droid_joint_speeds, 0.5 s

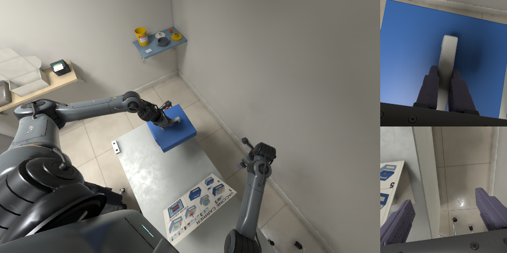R joints 17 -5 -13 79 3 -95 114, 521 -121 290, 1 3 -100, 97 -24 1, 94. L joints 8 70 -33 113 -48 -26 -99, 428 353 350, 39 -17 -91, -38 -92 1, 20. Torso joints 740. Base. Camera 208 37 1071, 34 26 -91, 61 -80 0

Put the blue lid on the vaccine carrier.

[0.00, 0.00, 0.00, 0.00, 0.00, 0.00, 0.00, 0.00, 0.05, 0.14, 0.05, -0.55, 0.05, 0.53, -0.39, 0.99, 0.000, 0.000, 0.000, 0.000]
